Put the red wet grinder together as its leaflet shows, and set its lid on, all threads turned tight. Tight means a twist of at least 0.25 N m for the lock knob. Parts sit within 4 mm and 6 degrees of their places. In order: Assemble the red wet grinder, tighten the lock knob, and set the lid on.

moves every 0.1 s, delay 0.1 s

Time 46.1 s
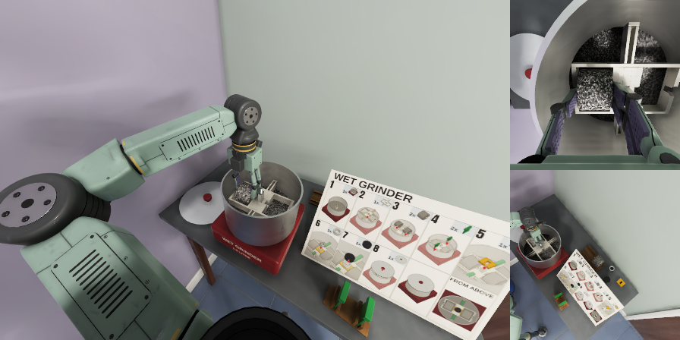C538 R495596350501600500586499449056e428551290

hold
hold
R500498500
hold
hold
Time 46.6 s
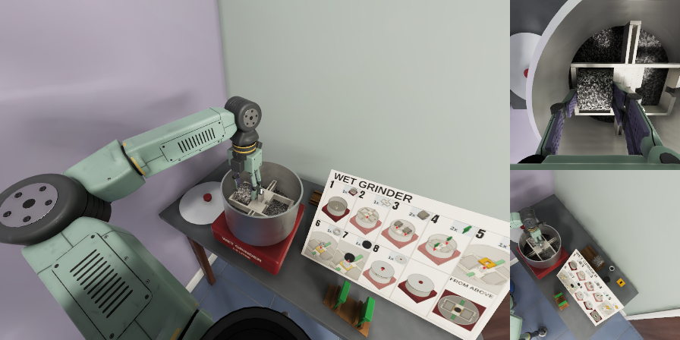C538 R495596350501600500586499449056e428551291

hold
R500500500500500500510
R500500500500500500507
hold
hold
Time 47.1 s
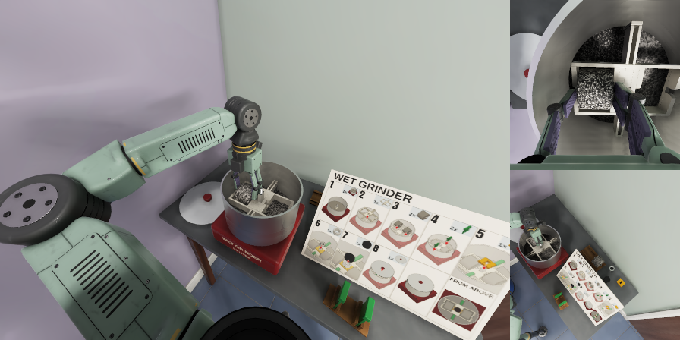C538 R495596350501600500586499449063e428551291

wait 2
R500490499
R500479500
R501468501
R504463502500500500510
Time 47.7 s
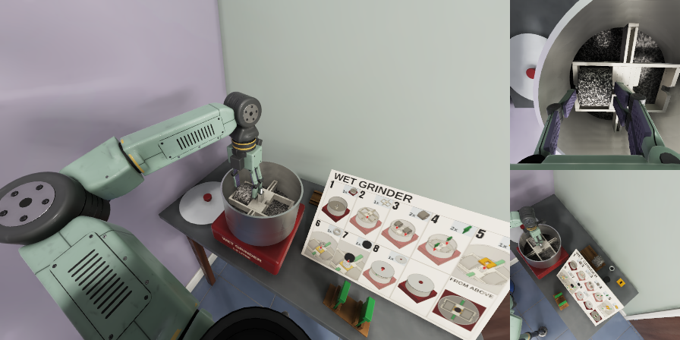C538 R495592350501600500586499449063e429549290

R516465506
R531472511
R544480516
R550486519
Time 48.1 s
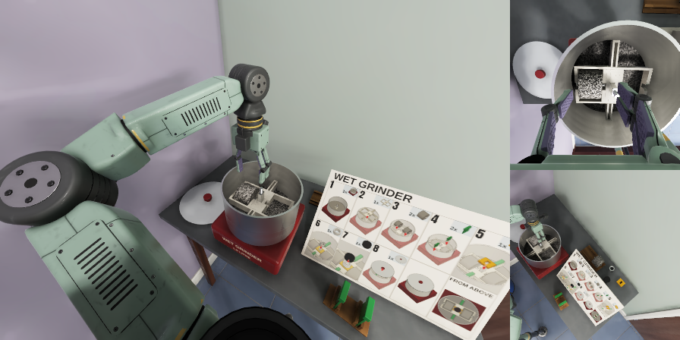C538 R504578354501600500586499449073e439540298

R553493520
R555498521
R555504521
R555510520
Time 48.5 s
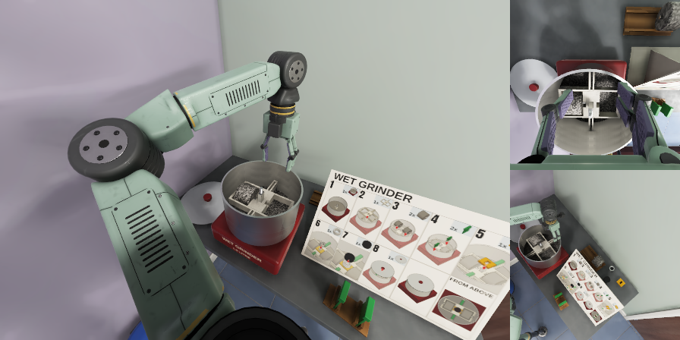C538 R522575361500600500586499449073e452536308

R553516517
R553520514501501500500
R554524511
R552527508
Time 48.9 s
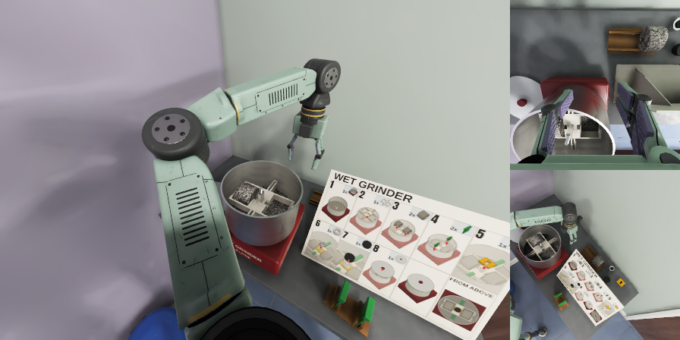C538 R544580368500600499586500449073e470537320

R551530504
R549531501
R549533499
R549534498
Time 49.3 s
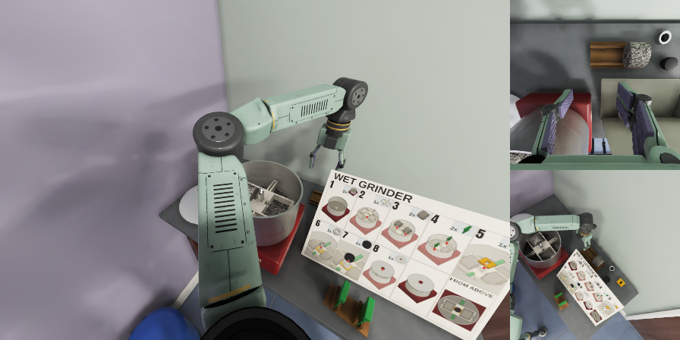C538 R565591370500600500586500449073e486542327

R546533496
R544531495
R539529495
R534526496
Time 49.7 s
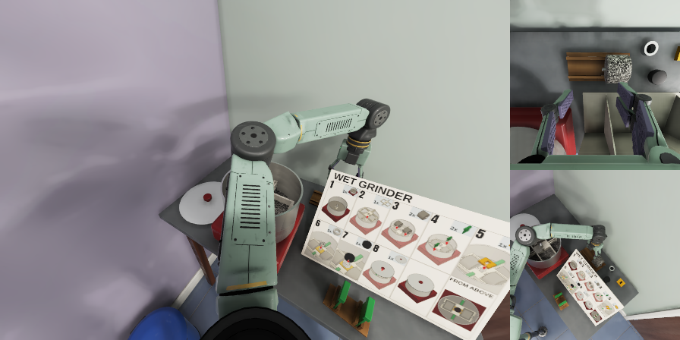C538 R585604368500600500586500449073e502549332

R527521496
R522517497
R513512498
R505509499
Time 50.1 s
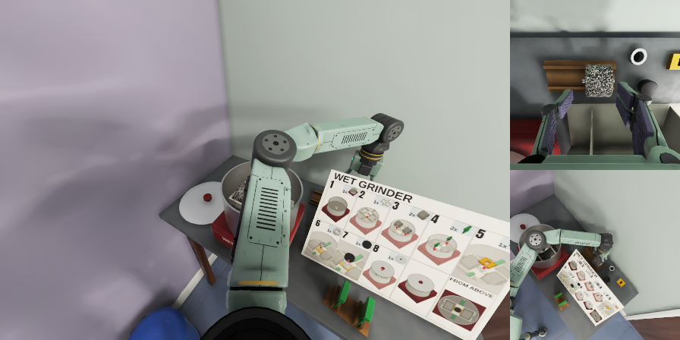C538 R597614366500600500586500449073e514555333

R501505500
R500503500
hold
hold
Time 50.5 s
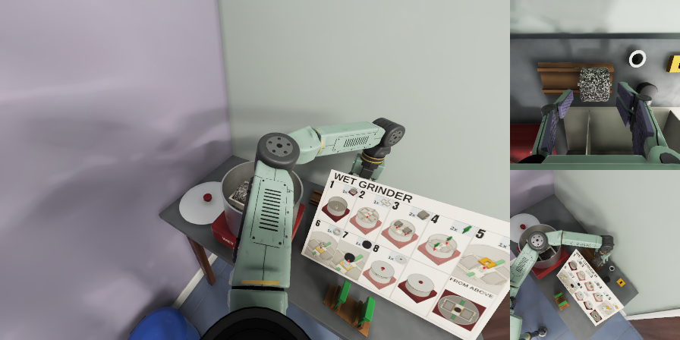C538 R598616366500600500586500449073e514555333

hold
Re501496499
Re503486496
Re505477492
Re506474490
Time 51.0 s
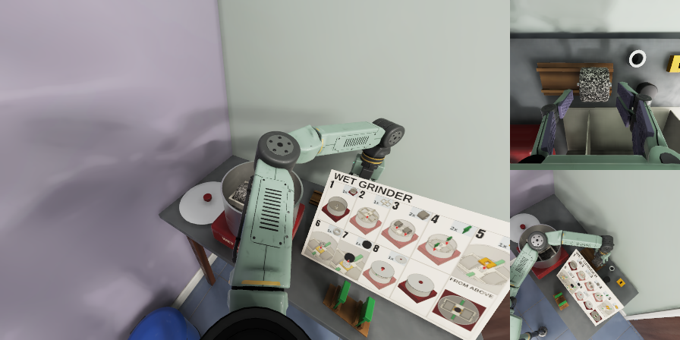C538 R598616366500600500586500449073e514553332

Re507476490
Re506481492
hold
hold
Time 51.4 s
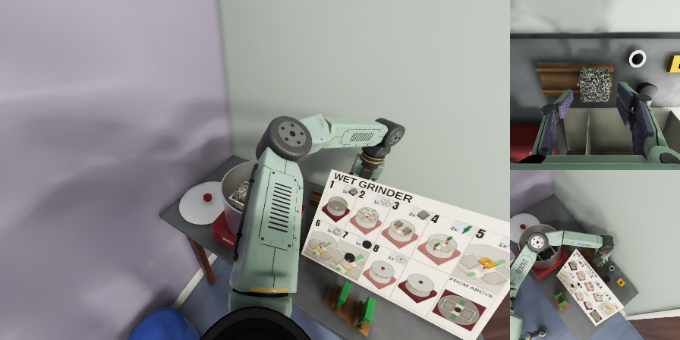C538 R598616366500600500586500449073e517543328

hold
R500501500
R500503500499501500500
R500506500e499509504
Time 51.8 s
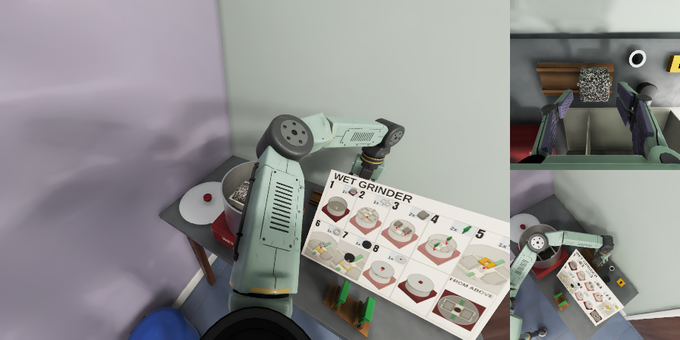C538 R598616366500600500586500449073e517543328

R500507500e498511505
R499507500e497511505
R499505500e498509504
R499506500e498509504
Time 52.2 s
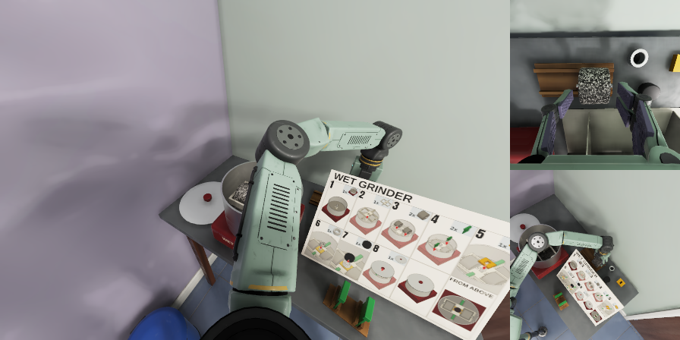C538 R598619366500600499585499448073e516548330

R500506500e499511505
R500506500
R501506500
R500506500500500500493
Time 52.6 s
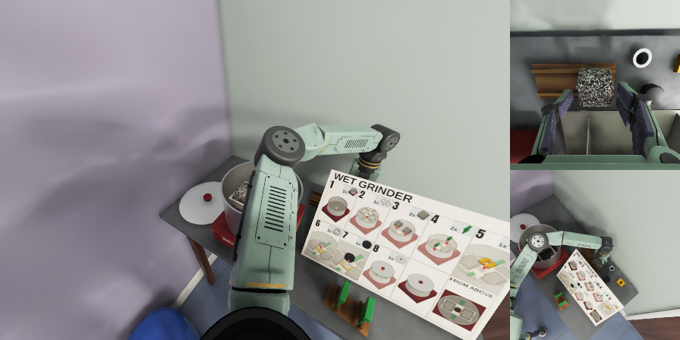C538 R598621366500600499585499448073e515551331

R500507500
R500505500
hold
hold
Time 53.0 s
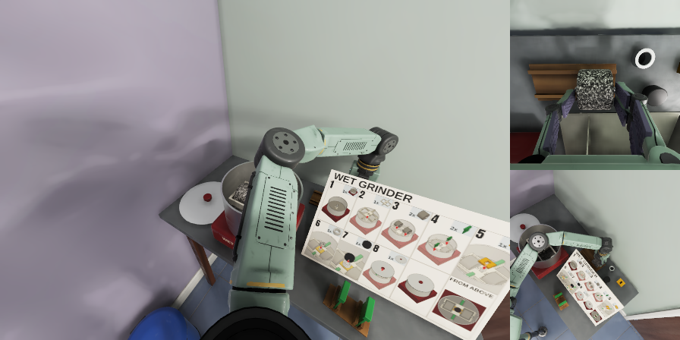C538 R598623366500600499585499448066e515552332

R500500500500500500460
R500500500500500500460
R500500500500500500460
R500500500500500500460
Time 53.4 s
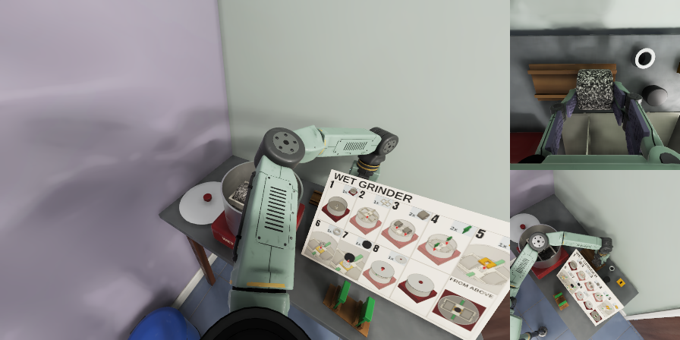C538 R598623366500600499585499448056e515552332

R500500500500500500490
R500500500500500500490
R500500500500500500490
hold
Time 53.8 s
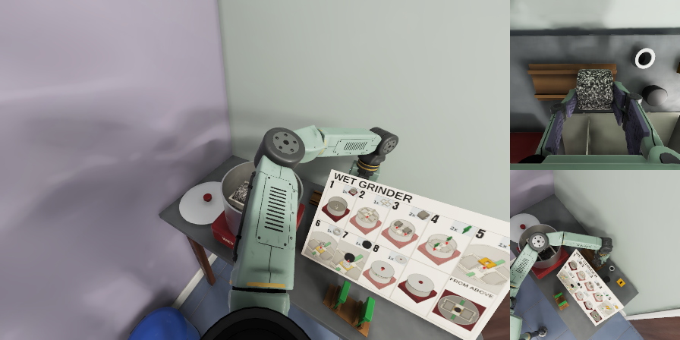C538 R598623366500600499585499448056e515552332

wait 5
R500501500
hold
hold
R500491500
R500481500
R497469501
R490461501e491489498
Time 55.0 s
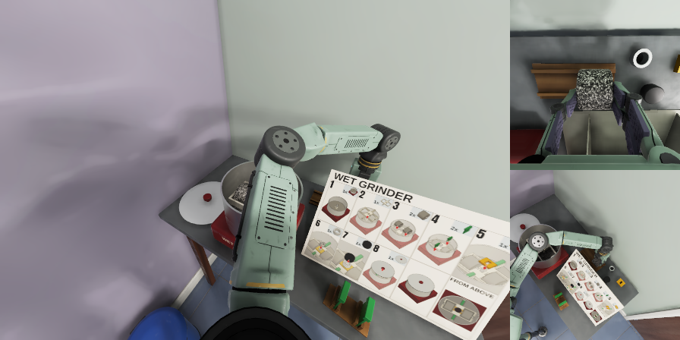C538 R598619366500600499585499448056e515551331

R478458504e479493500
R467459506e469498502
R460460507e465493499
R459460506
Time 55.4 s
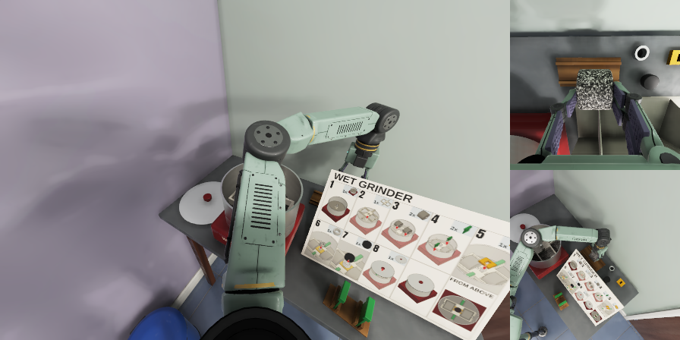C538 R588604368500600500585500448056e507548331

R459459505
R459459503e470488493
R458459503e469493493
R458460502e471492492
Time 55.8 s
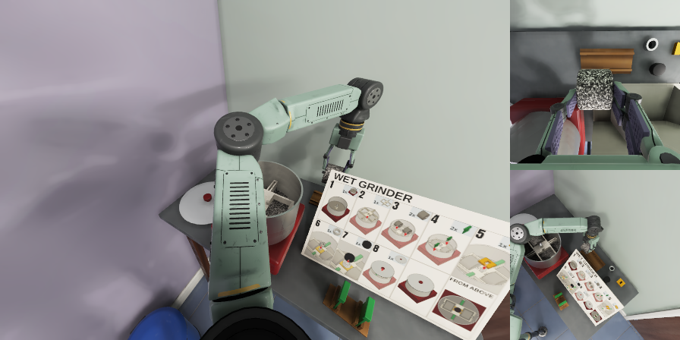C538 R569586370500600499585499448056e491542328

R457460500e472486488
R457460496
R457463491
R458466486500499500500
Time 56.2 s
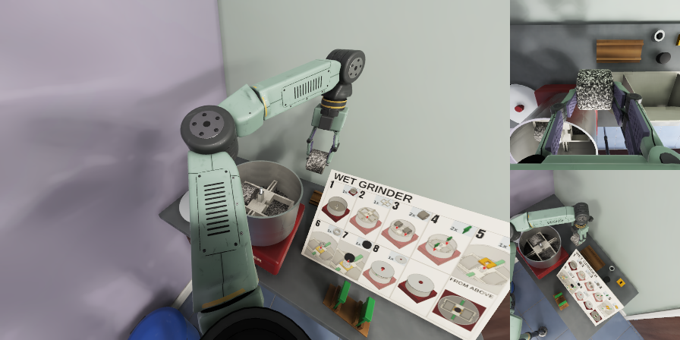C538 R552571369500600499585499448056e479536322

R457471477
R460477468
R464488461
R467498455
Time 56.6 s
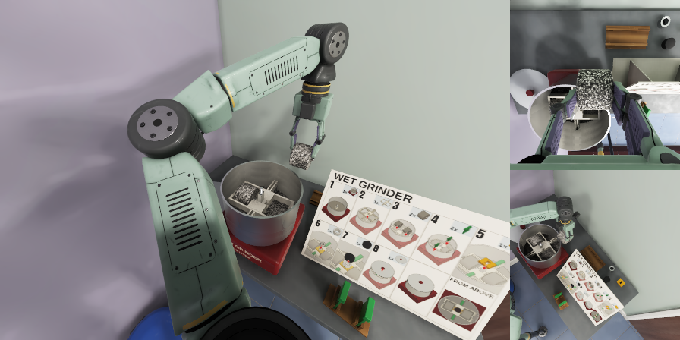C538 R537563359501600500586499449056e467532315

R469510455
R469518458
R473527467
R478534475
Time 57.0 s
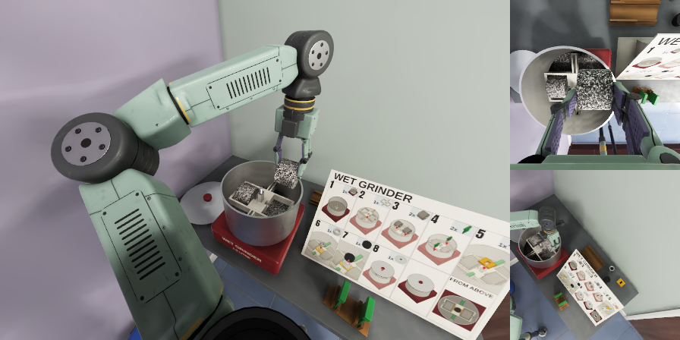C538 R523570341500600500586500449056e445535301

R486536486
R493535493
R498528498
R500523499
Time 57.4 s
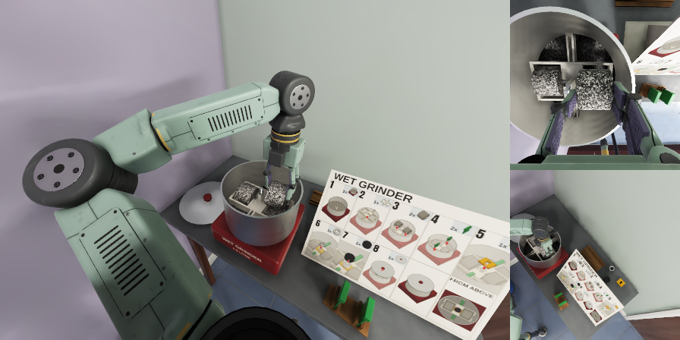C538 R519584337500600499586499449056e439542299

R500515499
R500508500
R500503500
hold
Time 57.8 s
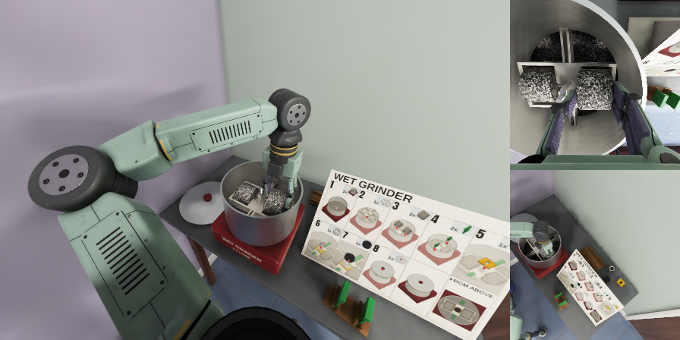C538 R519590337500600499586499449056e438544300

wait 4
R500498499
R500499498
R500500497
R500502498500501500500
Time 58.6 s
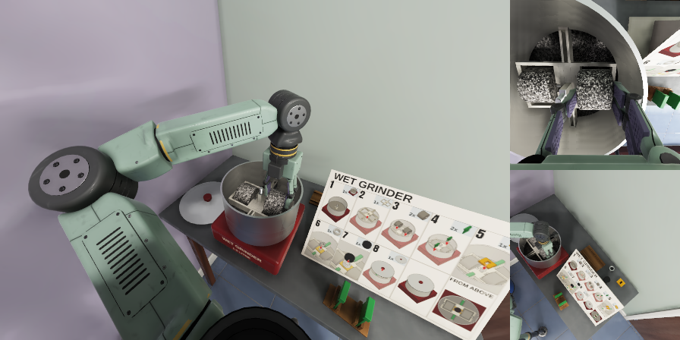C538 R519590336500600499586499449056e438545299

R500503499
R500504499
R500503499
R500503500
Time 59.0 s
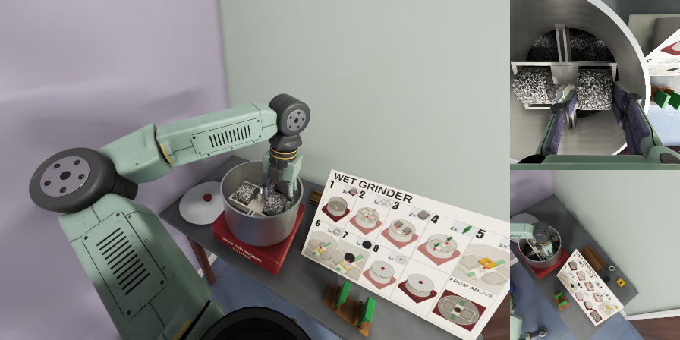C538 R519592336500600499585499448056e437545300

R500503500
R500504500
R500504500
R500504500
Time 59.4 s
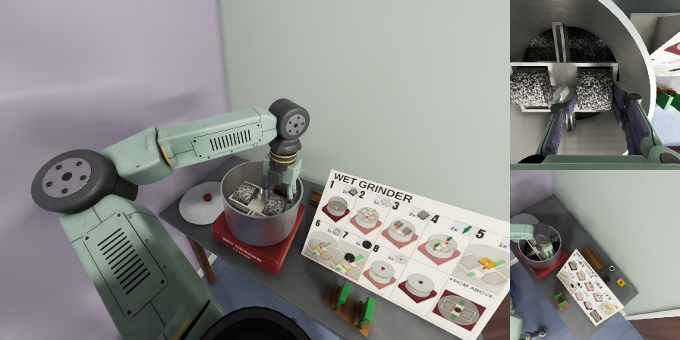C538 R519595336500600499585499448056e437547300

R500503499
R500501499
hold
R500498500
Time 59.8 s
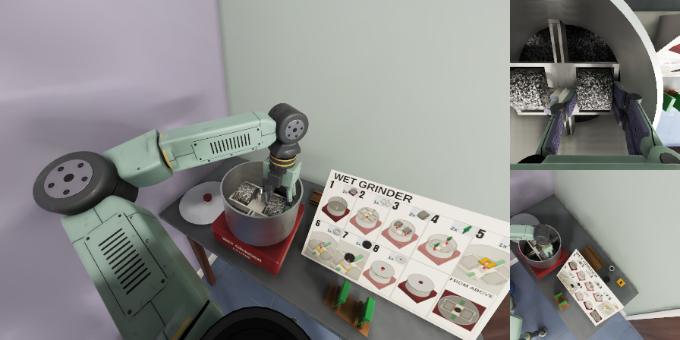C538 R519596336500600499585499448056e437547300

hold
R500500500500500500510
R500500500500500500507
hold
hold
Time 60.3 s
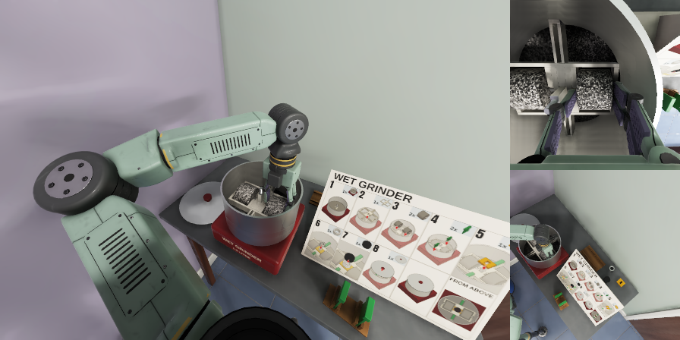C538 R519596336500600499585499448063e437547300

hold
hold
R500491500
R500480500
R500467500
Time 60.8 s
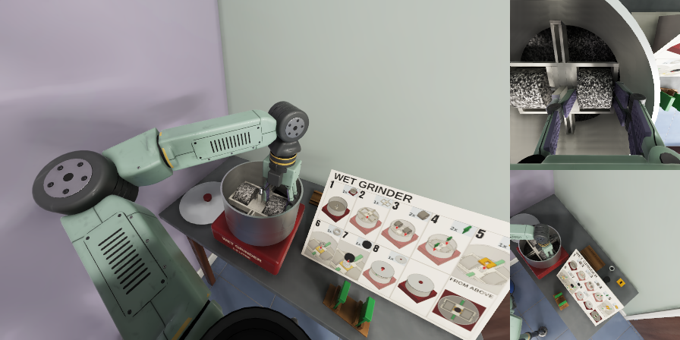C538 R519594336500600499585499448063e437547300

R501460499500500500470
R504457494500501500500
R508461488500502500500
R515472478500502500500
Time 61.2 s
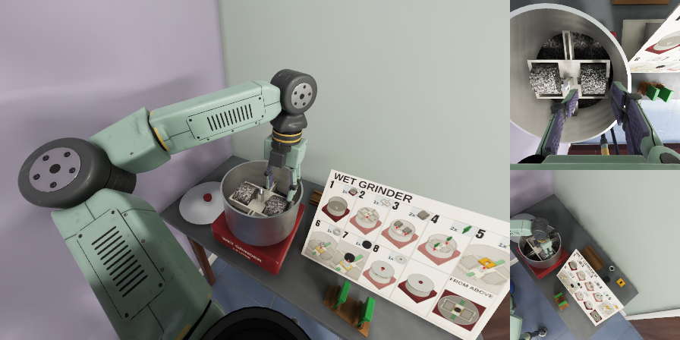C538 R520576334500600499585499447048e440538298

R522485470500502501500
R528498462500502501500e513497512
R532507458500503500500e515505520
R533517459e517507522
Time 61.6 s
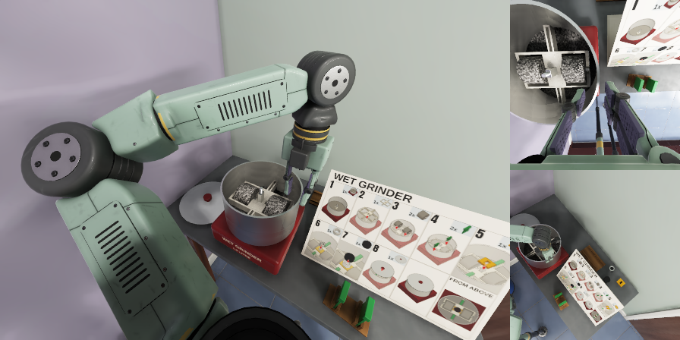C538 R531574320500600500583500444033e445536302

R532524462499502500500e521510527
R530531465499502500500e522510526
R528536469499503499500e524515528
R526540472499503499500e526517528
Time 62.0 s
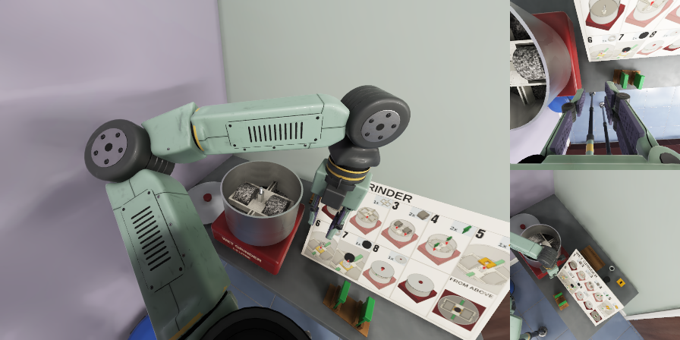C538 R542584306499600500581501442033e452538309

R525541473499503499500e530523531
R523542474e533525530
R522540475500502499500e532518524
R518534479500502499500
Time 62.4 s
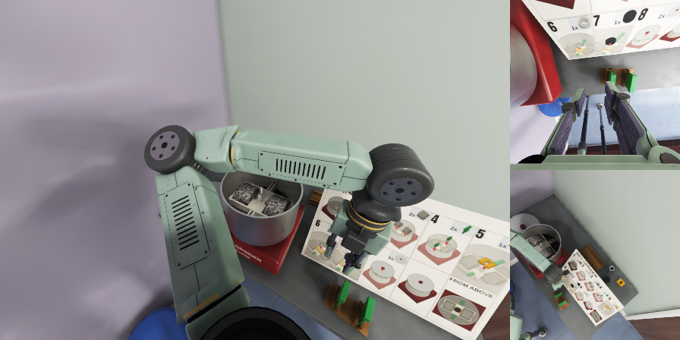C538 R553603294500600499579500439033e468547324

R514530483500502500500
R510525488500502500500
R507521492
R504515496
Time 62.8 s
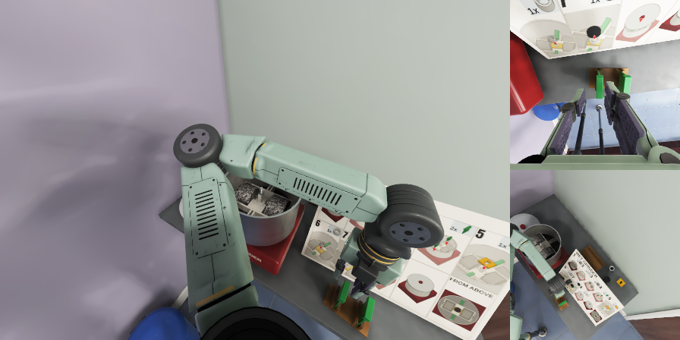C538 R557613289499600500578500437033e475548327

R502510498
R500505500
R500502500
hold
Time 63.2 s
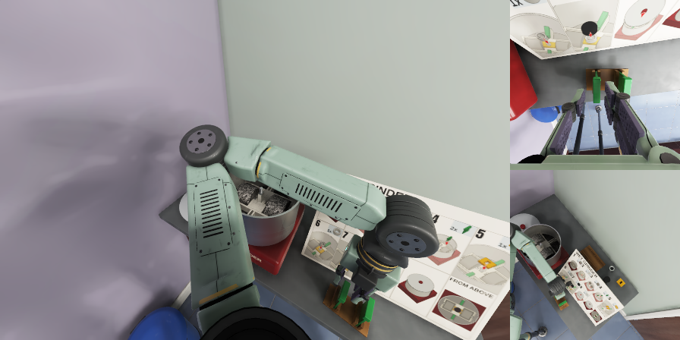C538 R558616288500600500578500437033e477549328

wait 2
R500501500
R500503499
R500505499500499500500
R501505499
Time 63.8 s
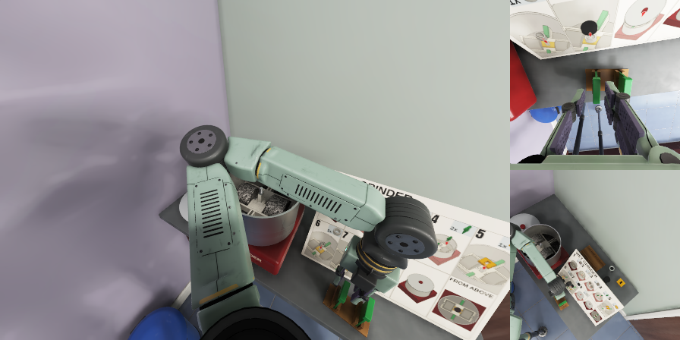C538 R558617288500600500578500437033e477549328

R501505499500499499500
R501505499
R501505499500499500500
R501505499
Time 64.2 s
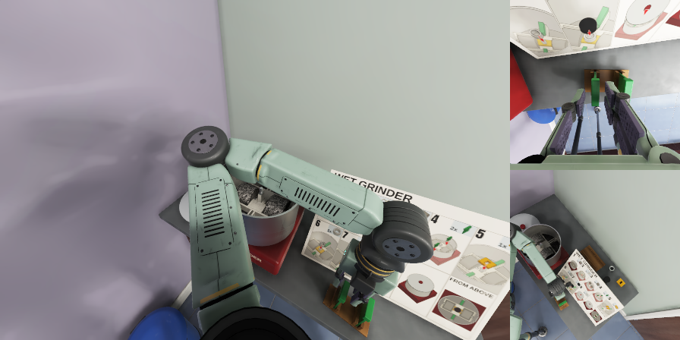C538 R558619288501600500578499438033e478549328

R500505499
R500506500
R500506500
R500505500
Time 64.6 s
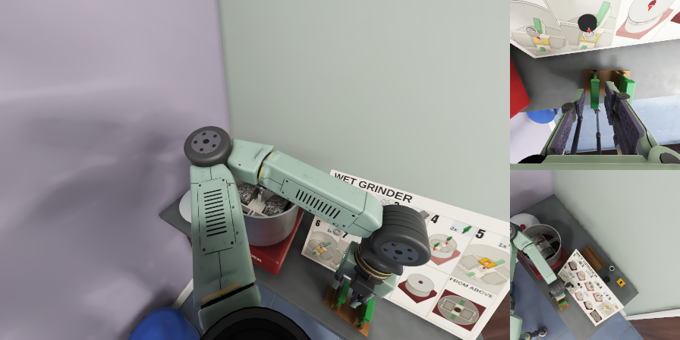C538 R559622287500600500579500438033e479550329

R500505500500500500491
R500505500
R500504500
R500502500
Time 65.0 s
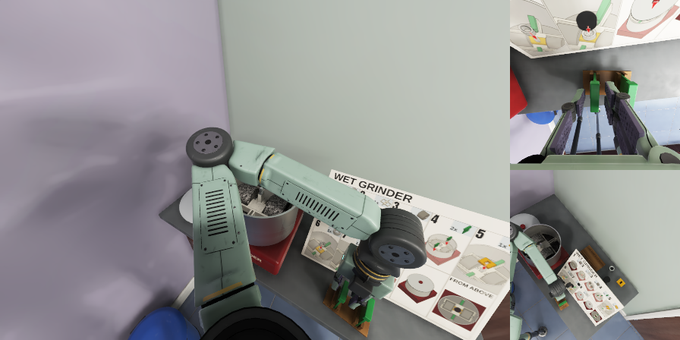C538 R559624287500600499579500438033e479551329

hold
hold
R500500500500500500474
hold
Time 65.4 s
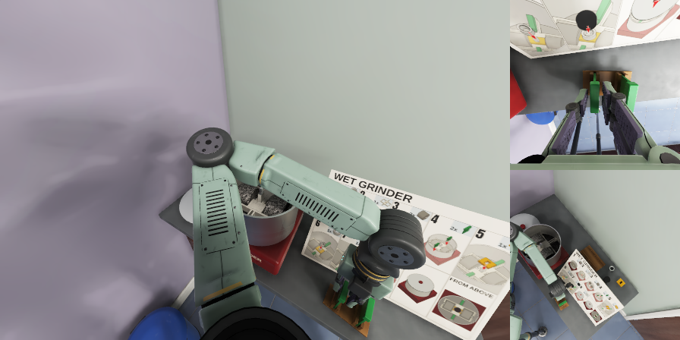C538 R559624287500600500579500438021e479551329

hold
hold
hold
hold
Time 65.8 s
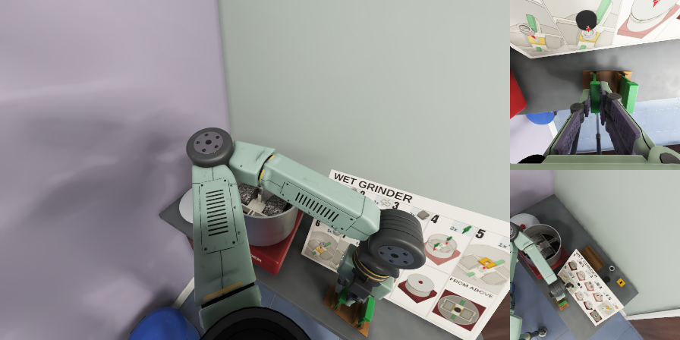C538 R559624287500600500579500438013e479551329

hold
hold
hold
hold
R500491500
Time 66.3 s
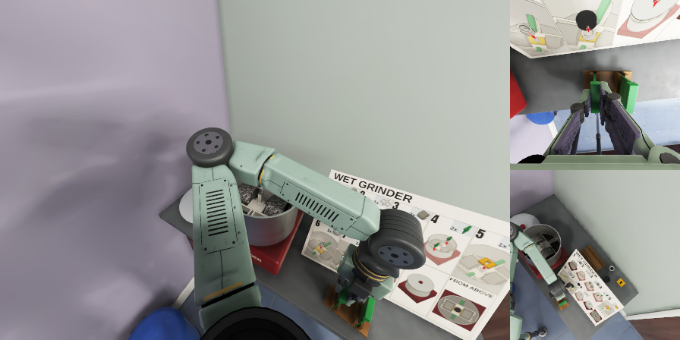C538 R559624287500600500579500438013e479551329

R500480500
R499469501e494492495
R499463503e492491494
R496460513500499500500e485492492
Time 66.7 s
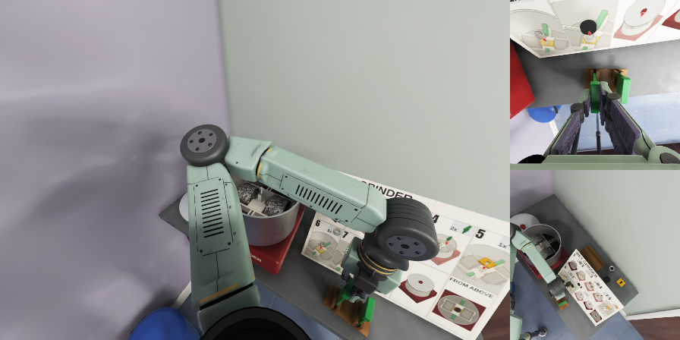C538 R558615288500600500579500438013e478548328

R492459523e478495491
R489459530500499500500
R488458532500498501500
R488457533
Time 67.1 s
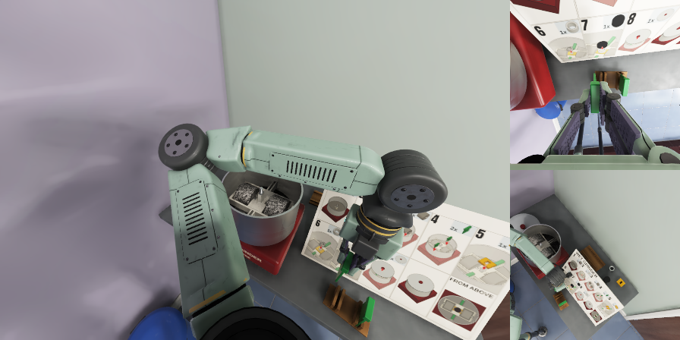C538 R554596298501600499580499440013e468546323

R487457534501498501500
R486458535
R485460535500498500500
R484462535e493498495
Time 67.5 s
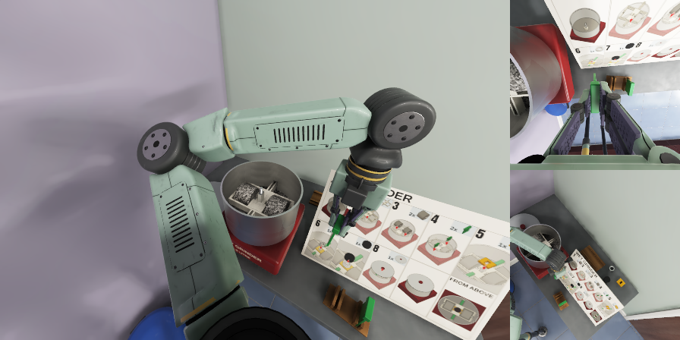C538 R550581310501600500581499441013e463544320

R482463538500498501500
R480467539
R477472541501498501500e491489489
R473480543e486488485
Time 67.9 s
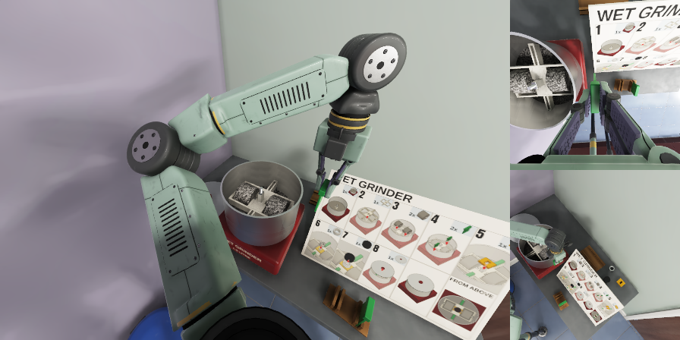C538 R541565328500600499582499443013e459541317

R469490543501498500500
R467503543e483500488
R468515540501498501500e482502488
R470523537501498501500e483507491
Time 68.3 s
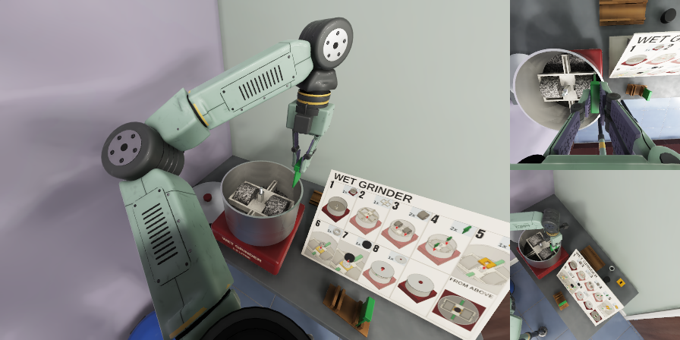C538 R528565345500600499584500446013e453540311

R475527531
R480528526500499500500
R484527522
R489522516501499500500e493505497
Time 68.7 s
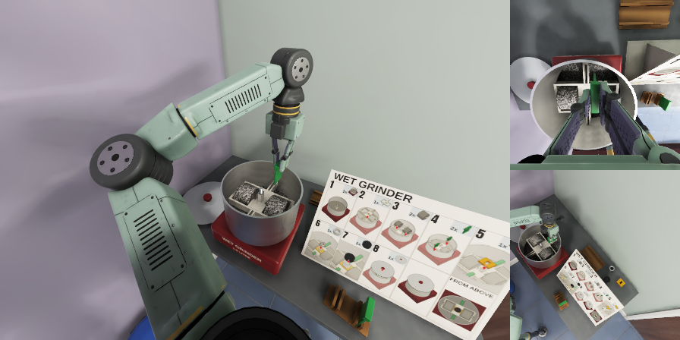C538 R520574355500600499585500447013e449545311

R492518513e495495493
R495513507
R498510503
R500505501
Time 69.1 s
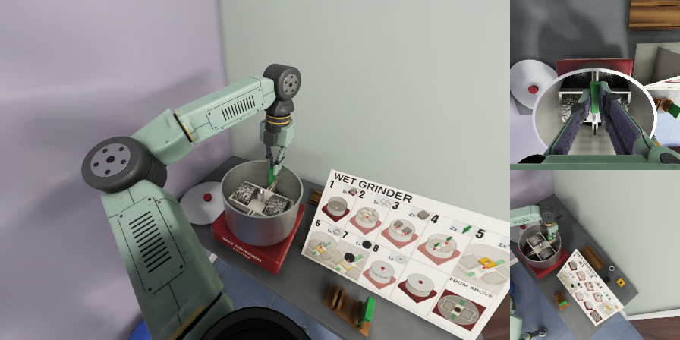C538 R517581360500600500585500447013e446546310

hold
R500500500
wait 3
R501501499500499501500
R501503499
